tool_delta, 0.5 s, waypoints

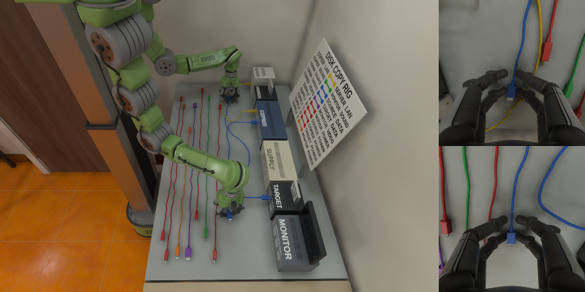R 54 862 399, -1 100 2, 97 0 24, 12, tips 19 -14 146, 18 14 146, -18 14 147, -18 -17 147. L 74 862 1036, 0 100 -2, -100 0 -1, 11, tips 18 13 147, 18 -15 146, -18 -16 147, -18 16 147. Base. Camera 1677, 2 77 63, 100 -2 0

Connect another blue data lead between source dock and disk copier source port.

R501501502500501500488t500508500i500491500m500500499r500501500 L500500501500500500489t500489500i500508500m500501500r500501500 B500500500
